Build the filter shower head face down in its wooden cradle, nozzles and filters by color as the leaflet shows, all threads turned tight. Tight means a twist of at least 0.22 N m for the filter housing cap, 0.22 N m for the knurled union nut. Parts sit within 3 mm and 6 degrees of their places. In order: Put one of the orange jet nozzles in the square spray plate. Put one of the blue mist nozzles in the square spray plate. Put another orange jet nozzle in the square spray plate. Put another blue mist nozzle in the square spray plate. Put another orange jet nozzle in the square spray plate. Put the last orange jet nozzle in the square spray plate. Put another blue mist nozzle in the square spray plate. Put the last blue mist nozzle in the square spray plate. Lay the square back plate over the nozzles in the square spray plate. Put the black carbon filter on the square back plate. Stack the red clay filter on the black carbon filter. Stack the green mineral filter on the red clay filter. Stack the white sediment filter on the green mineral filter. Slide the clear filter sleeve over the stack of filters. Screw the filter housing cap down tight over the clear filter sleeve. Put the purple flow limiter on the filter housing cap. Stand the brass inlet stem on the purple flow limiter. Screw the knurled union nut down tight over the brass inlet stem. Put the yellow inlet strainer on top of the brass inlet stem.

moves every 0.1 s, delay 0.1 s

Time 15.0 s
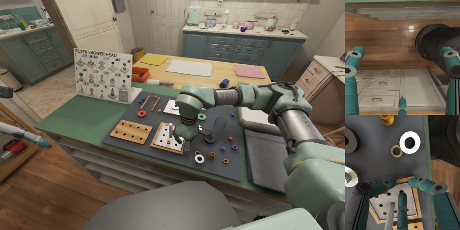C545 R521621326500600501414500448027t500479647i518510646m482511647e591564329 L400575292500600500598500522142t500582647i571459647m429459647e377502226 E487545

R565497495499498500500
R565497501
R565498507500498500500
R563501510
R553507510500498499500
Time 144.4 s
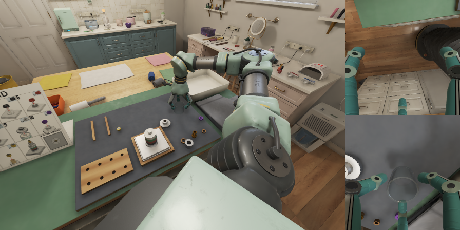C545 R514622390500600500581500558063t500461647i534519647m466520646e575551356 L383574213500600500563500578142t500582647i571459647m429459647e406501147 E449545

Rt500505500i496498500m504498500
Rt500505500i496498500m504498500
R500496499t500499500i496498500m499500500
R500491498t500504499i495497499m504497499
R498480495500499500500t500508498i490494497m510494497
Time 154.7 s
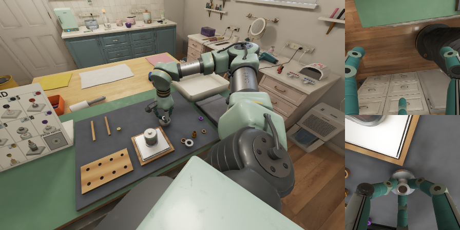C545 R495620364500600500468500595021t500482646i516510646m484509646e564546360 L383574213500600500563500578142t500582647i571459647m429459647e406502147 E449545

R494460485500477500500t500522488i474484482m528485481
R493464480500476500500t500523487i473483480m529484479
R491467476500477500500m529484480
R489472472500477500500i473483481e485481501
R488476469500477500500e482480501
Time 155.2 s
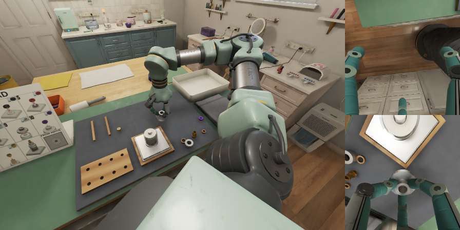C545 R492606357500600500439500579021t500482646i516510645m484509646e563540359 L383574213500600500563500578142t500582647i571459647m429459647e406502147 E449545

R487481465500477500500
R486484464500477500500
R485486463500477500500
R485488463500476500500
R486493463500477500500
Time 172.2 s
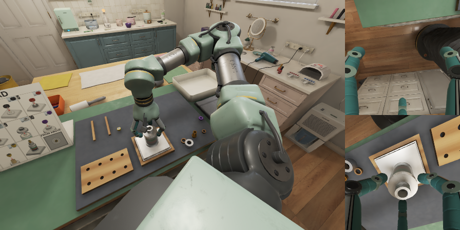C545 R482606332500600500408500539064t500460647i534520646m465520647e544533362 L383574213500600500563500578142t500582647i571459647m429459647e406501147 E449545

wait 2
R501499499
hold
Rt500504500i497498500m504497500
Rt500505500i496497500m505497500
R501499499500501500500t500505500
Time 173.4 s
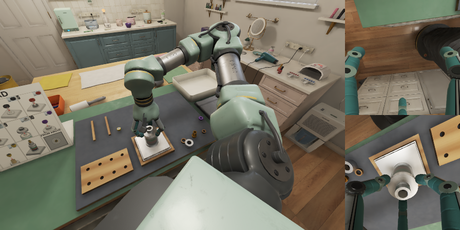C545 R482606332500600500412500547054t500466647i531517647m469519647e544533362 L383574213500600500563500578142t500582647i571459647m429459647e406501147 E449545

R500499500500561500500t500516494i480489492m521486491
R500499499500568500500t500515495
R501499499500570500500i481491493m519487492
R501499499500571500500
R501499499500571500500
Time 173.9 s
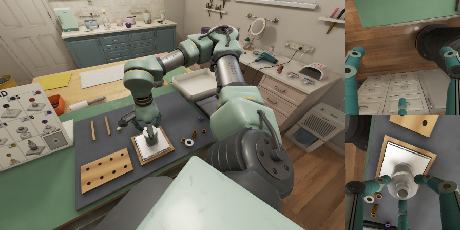C545 R482606332500600500479500598051t500467646i529516646m471518646e544536362 L383573213500600500563500578142t500582647i571459647m429459647e406501147 E449545

R501499499500571500500
R501499499501571500500e499507502
R501499499501571500500
R501499499500571500500
R501499499500571500500
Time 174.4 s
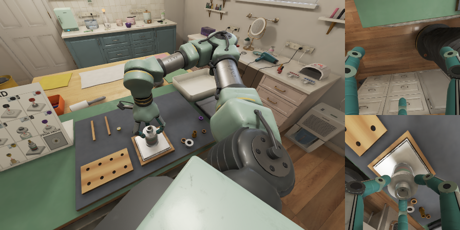C545 R482606332500600500571500570051t500467646i529516646m471518646e544540363 L383574213500600500563500578142t500582647i571459647m429459647e406501147 E449545

R501499500500571500500i480492493m519486492
R501499499500571500500
R501499499500571500500e499507501
R501499499500571500500
R501499499500571500500
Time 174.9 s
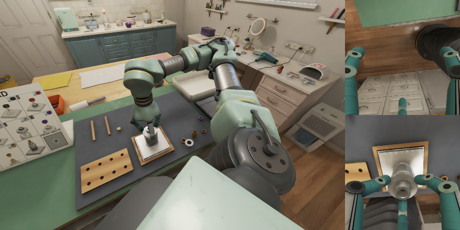C545 R482606332500600500598500478051t500467646i529517646m471518646e544544363 L383574213500600500563500578142t500582647i571459647m429459647e406501147 E449545

R501499499500571500500
R501499499500571500500
R501499499500571500500
R501499499500572500500
R501499499500572500500
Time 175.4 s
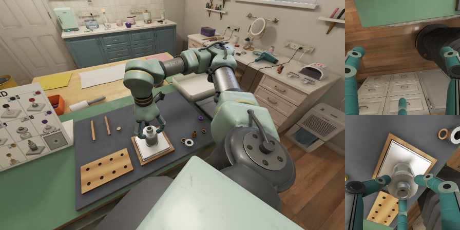C545 R482606332500600500534500406051t500467646i529517646m470518646e544548364 L383574213500600500563500578142t500582647i571459647m429459647e406501147 E449545

R501499499500571500500
R501499499500571500500e497509500
R501499499500571500500
R501499499500571500500
R501499499500567500500
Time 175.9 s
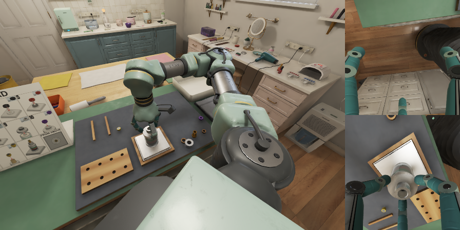C545 R482606332500600500439500421051t500467646i529517646m470517646e544552364 L383574213500600500563500578142t500582647i571459647m429459647e406501147 E449545

R500499499500549500500
Rm519486492
R501499500500510500500
hold
hold
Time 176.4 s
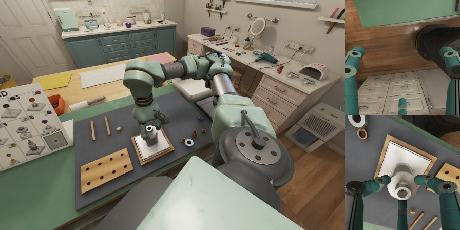C545 R482606332500600500407500463051t500467646i529517646m470517646e544555364 L383573213500600500563500578142t500582647i571459647m429459647e406501147 E449545

hold
Rt500508498i490495497m510493497
R501499500500499500500t500501500i499500500m501500500
R500499500500497500500t500498500i501501500m499501500
R500499500500492500500t500497500i502501500m498501500
R500499500500476500500t500496500i503502500m497501500
R501499499500459500500t500496500i504502500m496502500
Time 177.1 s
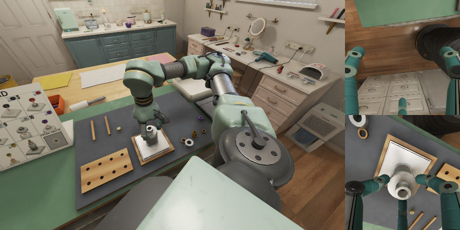C545 R482606332500600500408500460056t500464647i531518646m469518647e544555364 L383573213500600500563500578142t500582647i571459647m429459647e406501147 E449545

R501499499500444500500m497501500
R501499499500437500500t500498500
R501498499500433501500e500486499
R501499499500432500500
R501499499500432500500
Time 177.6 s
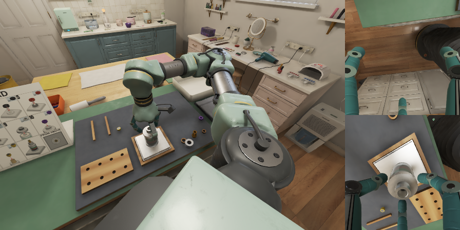C545 R482606332500600500457500410064t500460647i535520646m465520647e544552364 L383573213500600500563500578142t500582647i571459647m429459647e406501147 E449545

R501499499500433500500
R501499500500433500500
R501499500500432500500
R501499499500432500500
R501498499500432500500
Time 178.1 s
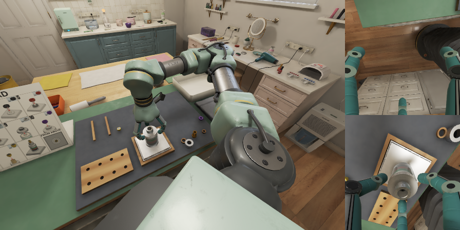C545 R482607332500600500549500413064t500460647i535520646m465520647e544548364 L383574213500600500563500578142t500582647i571459647m429459647e406501147 E449545

R501498499500432500500
R501499499500432500500e499489499
R501499499499433500500
R501499499499433500500
R501499500500433500500
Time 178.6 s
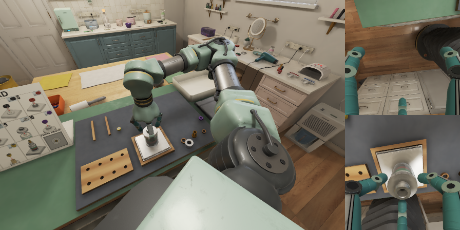C545 R482607332501600500600499491064t500460647i535520646m465520647e544544364 L383574213500600500563500578142t500582647i571459647m429459647e406501147 E449545

R501499500500432501500
R501499500500432501500
R501498499500432500500e499490499
R501499499500432500500
R501499499500436500500
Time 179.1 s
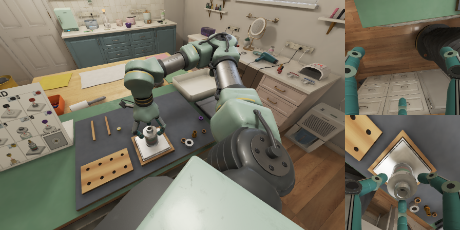C545 R482607332500600500565500576064t500460647i535520646m465520647e545540363 L383574213500600500563500578142t500582647i571459647m429459647e406501147 E449545

R501500499500454500500
R500500500500474500500
hold
R501499500
hold
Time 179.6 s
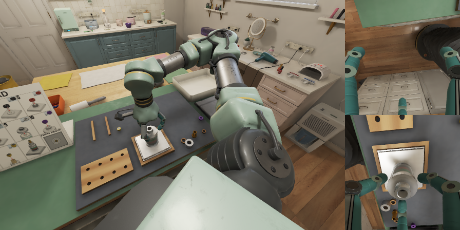C545 R482607332500600500510500599064t500460647i535520646m465520647e544538363 L383574213500600500563500578142t500582647i571459647m429459647e406501147 E449545

hold
R501499499500501500500t500505500i496498500m505498500
R501499499500502500500
Rt500505500i496498500m505498500
R501499499500505500500t500505500i496497500m505497500
R501499499500517500500t500501500i496497500m500499500
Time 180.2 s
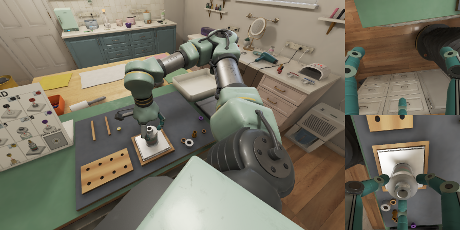C545 R482607332500600500511500599056t500464647i532518646m469518647e544538363 L383574213500600500563500578142t500582647i571459647m429459647e406501147 E449545

R501499500500532500500t500505499i495497499m506496498e499501500
R501499500500547500500t500514495i483490494m518489493
R501499500500557500500t500524491i472485487m529483486
R501499500500562500500t500526489i468484484m531482484
R501498500501564500500
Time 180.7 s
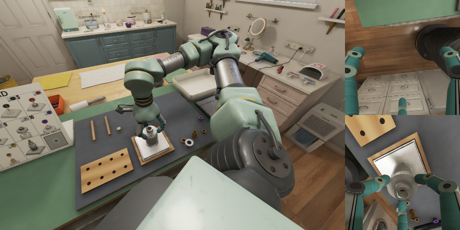C545 R482607332500600500553500585051t500466646i530516646m471517646e544539363 L383574213500600500563500578142t500582647i571459647m429459647e406501147 E449545

R501498500501565500500
R501498500500565500500i469485485
R501498500500565500500
R502498500500565500500e500507501
R502498499501565500500
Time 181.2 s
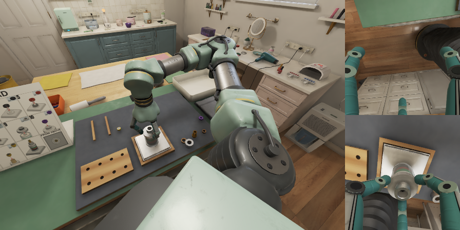C545 R482607332500600500600500510050t500467646i529516646m471516646e545543364 L383574213500600500563500578142t500582647i571459647m429459647e406501147 E449545

R502498499501565500500
R501498499500565500500
R502498499500565500500
R502498499500565500500
R502498499500562500500
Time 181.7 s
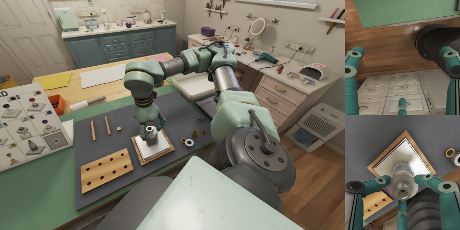C545 R482607332500600500568500427050t500467646i529516646m471517646e545547364 L383574213500600500563500578142t500582647i571459647m429459647e406501147 E449545

R501498499500545500500
R501498499500525500500
hold
hold
hold
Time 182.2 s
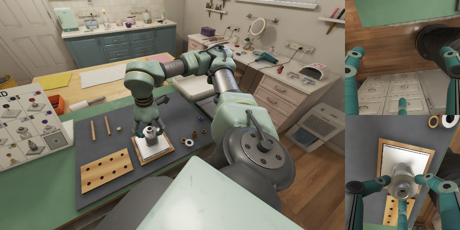C545 R482607332500600500517500401050t500467646i530516646m471517646e545550364 L383574213500600500563500578142t500582647i571459647m429459647e406501147 E449545

Rt500524491i468486485m531483484
R501498499500509500500e499496500
R501499499500525500500
R502499499500541500500
R502499499500551500500
R501499499500546500500
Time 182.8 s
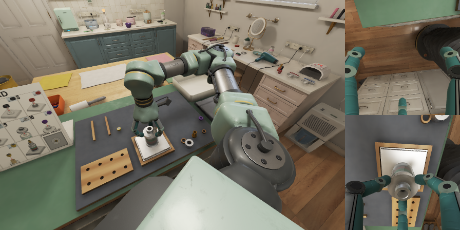C545 R482607332500600500496499400050t500468646i530516646m471517646e545550364 L383574213500600500563500578142t500582647i571459647m429459647e406501147 E449545

R501499499500530499500
Ri467487484m530481484
hold
Rt500523491i465490484m528478484
hold
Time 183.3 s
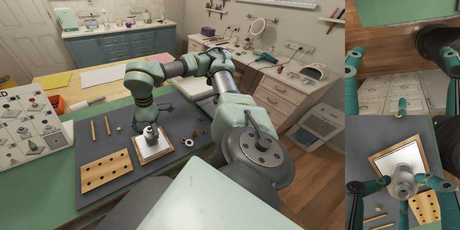C545 R482607332500600500457500410050t500468646i531515646m473520646e544552364 L383574213500600500563500578142t500582647i571459647m429459647e406501147 E449545

Rt500518494i475489490m522483490
Rt500506499i490497498m508494498
R501498498t500499500i501500500m500501500
R502497499t500498500i502501500m499501500
R502496499t500497500i502502500m498502500
R501491499t500497500i503503500m497502500
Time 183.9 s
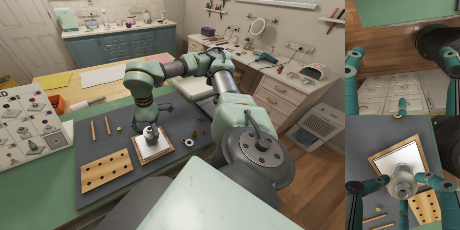C545 R482607332500600499457500410056t500465646i533515647m471521647e544552364 L383574213500600500563500578142t500582647i571459647m429459647e406501147 E449545

R501484499t500495500i503504500m495501500
R500476499i502503500m495500500
R501471499i501503500m496499500
R500476499i500502500
hold
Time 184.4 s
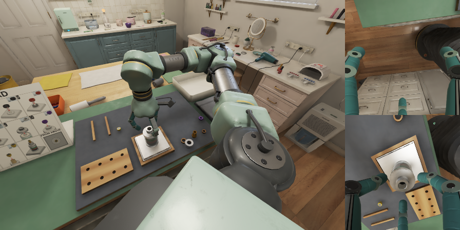C545 R482600332500600500457500410065t500460646i536519647m465521647e544549364 L383574213500600500563500578142t500582647i571459647m429459647e406501147 E449545

R501494500
hold
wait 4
R500500500
hold
hold
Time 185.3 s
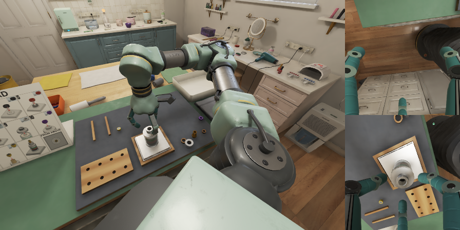C545 R482597332500600500457500410065t500460646i535520647m465521647e544547364 L383574213500600500563500578142t500582647i571459647m429459647e406501147 E449545

hold
R501499499
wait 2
B496502500
B484505500
B471509500
B466511500
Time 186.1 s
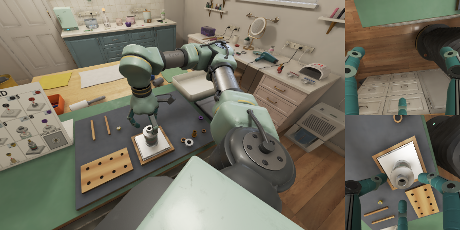C546 R482598331501600499457499410065t500460646i535520647m465521647e545547362 L383574213501600500563500578142t500582647i571459647m429459647e407501145 E449545

B472510500
B485505500
hold
hold
hold
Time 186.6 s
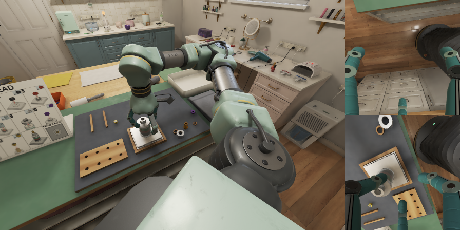C545 R481597333500600501457500410065t500460646i535520647m465521647e541547368 L382574214500600501563499578142t500582647i571459647m429459647e403502151 E449545

hold
R506496494501500501500
hold
hold
hold
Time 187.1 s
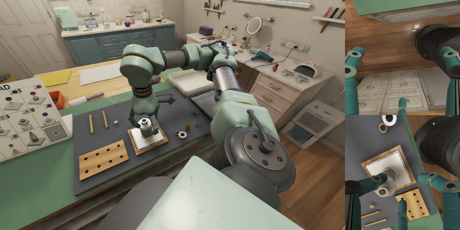C545 R482597332500600500457500410065t500460646i535520647m465521647e544547364 L383573213500600500563500578142t500582647i571459647m429459647e406502147 E449545

hold
hold
hold
hold
R502495498t500505500i496498500m504497500
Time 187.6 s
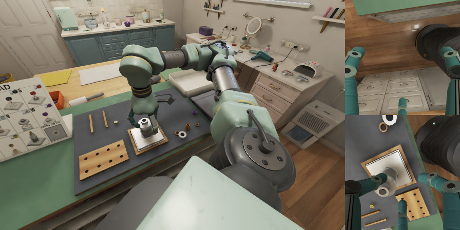C545 R482598332500600500457500410065t500460646i535520647m465521647e544547363 L383574213500600500563500578142t500582647i571459647m429459647e406501147 E449545

R503494500t500512500i490494500m510494500 L501499499
R510498510500498500500t500512500i490494500m510494500
R521506520500496500500t500511500i489494500m511494500
R533513531500493499500t500506498i492496497m508495497
R542518538501492499500t500502500i498499500m502498500
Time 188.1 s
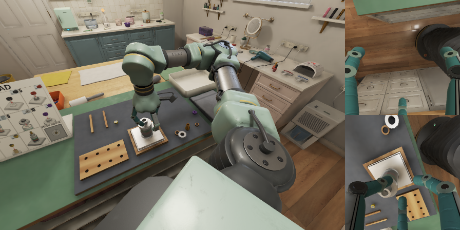C545 R484597335500600500458500409042t500472646i526515647m474515647e548547364 L383574213500600500563500578142t500582647i571459647m429459647e406501148 E449545

R547520541501491499500t500505499i494496498m506496498
R548521542501491499500t500512496i485491494m515491494
R547521543501490499500t500502499i497498499m503499499
R546521543501490499500t500496502i504502502m496503502
R546521543501490499500
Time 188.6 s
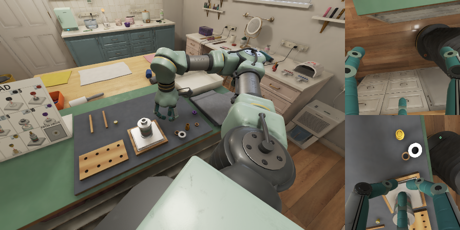C545 R502606351501600500470501405015t500483643i513507642m487507642e571551358 L383574213500600500563500578142t500582647i571459647m429459647e405501147 E449545

R547521543501491499500t500496502
R547521543501491499500m498501501
R547521542501491499500
R547521542501490499500
R545520541501490499500
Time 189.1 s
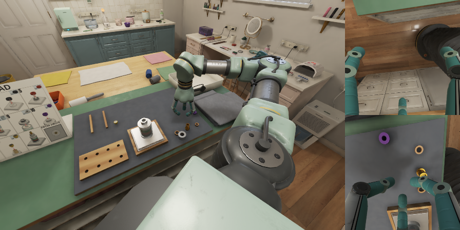C545 R520615369502600501483501402033t500475647i521512646m478513647e587554349 L383574213500600500563500578142t500582647i571459647m429459647e405501147 E449545

R540519536501492499500
R533517529501493499500
R521512518
R511505509
hold
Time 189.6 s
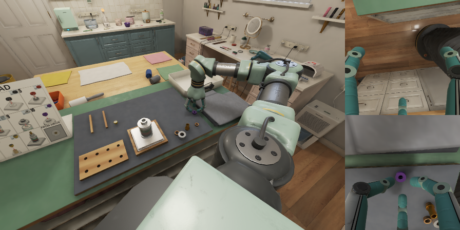C545 R536623384503600501494501400034t500475647i521512646m478513647e592555345 L383574213500600500563500578142t500582647i571459647m429459647e405501147 E449545

hold
hold
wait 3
R499498498
hold
hold
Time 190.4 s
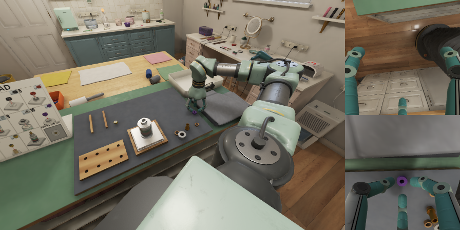C545 R536624384504600502494502400034t500475647i521512646m478513647e593555345 L383574213500600500563500578142t500582647i571459647m429459647e405501148 E449545

hold
hold
R500508499
R500517499
R500520499
R500515499
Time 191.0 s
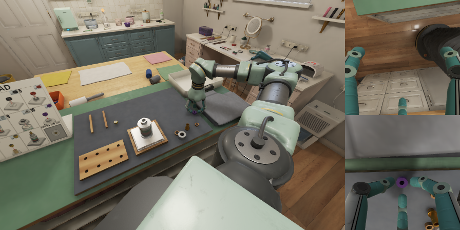C545 R536627384504600502495502400034t500475647i521512646m478513647e592555345 L383574213500600500563500578142t500582647i571459647m429459647e405501148 E449545

R500508499
hold
hold
hold
R501499499t500504500i497499500m504498500
R501499500t500505500i496498500m504497500
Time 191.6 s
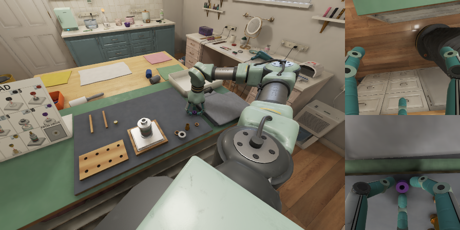C545 R536630384504600502494502400033t500475647i521512646m478513647e592555346 L383574213500600500563500578142t500582647i571459647m429459647e405501148 E449545

Rt500505500m504497500
Rt500505500i496498500m504497500
Rt500505500i496498500m505498500
Rt500505500i496498500m505498500
R501496499t500501499i499500499m502499499
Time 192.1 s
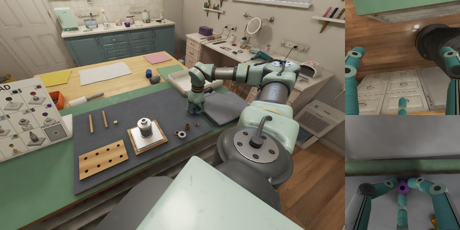C545 R536630385504600502494502400021t500482647i517510647m484509647e592555346 L383574213500600500563500578142t500582647i571459647m429459647e405501148 E449545

R499492497t500504498i495497498m505496497
R489486491501502500500t500507496i491495495m509494494
R476480483501505500500t500509496i489493495m511493494
R463475475500508500500
R455472469500509500500i490494495
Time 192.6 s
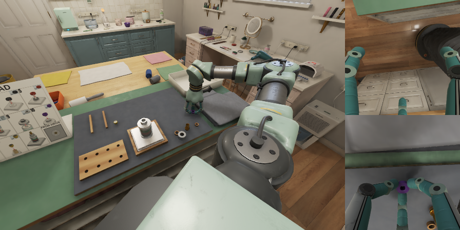C545 R532626382504600503491503400019t500483646i516509646m485508646e591555346 L383574213500600500563500578142t500582647i571459647m429459647e405501147 E449545

R450469466500510501500
R448468465500510501500e468494520 Le499500502
R449468464499511501500
R449468465499510501500
R449468465499510500500
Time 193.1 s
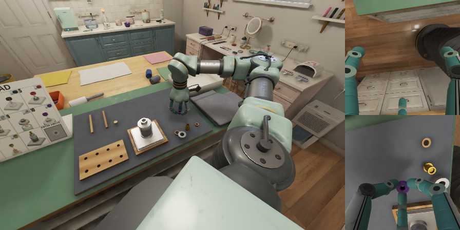C545 R512614368503600502477503403019t500483646i516509646m485508646e581554353 L383574213500600500563500578142t500582647i571459647m429459647e405501148 E449545

R449468465500510500500
R448468464500511501500
R449469464499511501500
R448470464499510501500
R450473465499510501500
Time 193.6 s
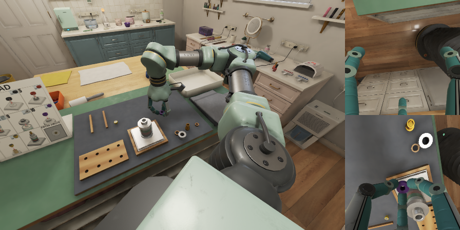C545 R491602354503600501463502407019t500483646i516509646m485508646e561549361 L383574213500600500563500578142t500582647i571459647m429459647e406501147 E449545

R455482469500509501500
R463492474500508501500
R477498483
R489500491
hold
